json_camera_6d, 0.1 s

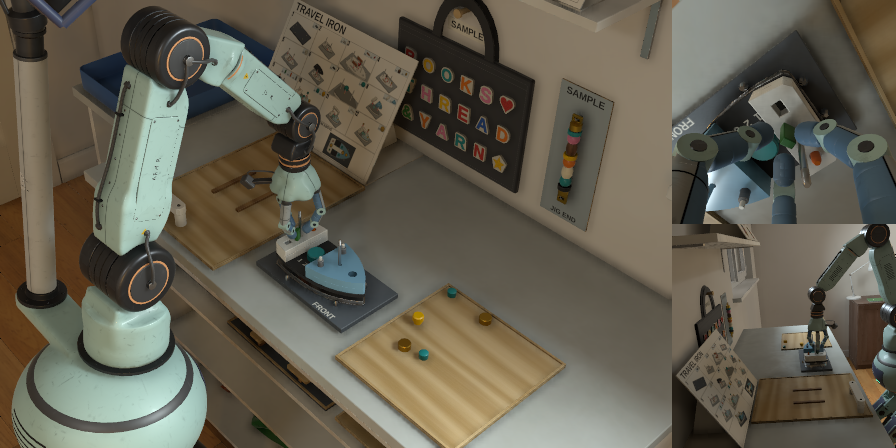R -78 5 1850, -1 78 62, 41 -56 72, 21, tips 0 -18 147, 16 9 147, -16 10 147. Base. Camera 1261, 0 -78 -62
{"arm": {"position": [-0.078, 0.005, 1.850], "rotation": [-0.912, -0.259, 0.318, 0.410, -0.565, 0.716], "gripper": 0.021, "thumb": [0.000, -0.018, 0.147], "index": [0.016, 0.009, 0.147], "middle": [-0.016, 0.010, 0.147]}, "base": [0.000, 0.000, 0.000]}

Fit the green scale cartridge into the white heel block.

{"arm": {"position": [-0.078, 0.012, 1.855], "rotation": [-0.915, -0.248, 0.317, 0.402, -0.570, 0.716], "gripper": 0.021, "thumb": [0.000, -0.018, 0.147], "index": [0.016, 0.009, 0.147], "middle": [-0.016, 0.010, 0.147]}, "base": [0.000, 0.000, 0.000]}
